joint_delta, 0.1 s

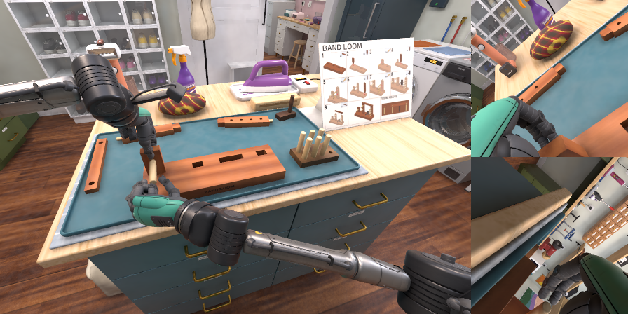R joints 46 26 -71 119 -4 -34 -47, 458 146 80, 95 30 -5, -31 94 -17, 19, tips 16 30 124, 25 63 125, 6 65 125, -10 42 57, -22 41 52. L joints 109 51 -98 112 61 -78 77, 542 168 109, 0 0 -100, -98 -21 0, 13, tips 15 -32 124, 22 -60 125, 6 -60 125, -11 -43 56, -22 -42 51. Torso joints 242. Base. Head -4 33. Camera 144 -6 415, 76 -6 -65, -7 -100 1

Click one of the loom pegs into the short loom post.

R481512504529482480504512t500494500i499507500m500506500r500499504l500499503 L499500499499499500501487t506460479i498524489m499522488r500500500l500500500 B500500500
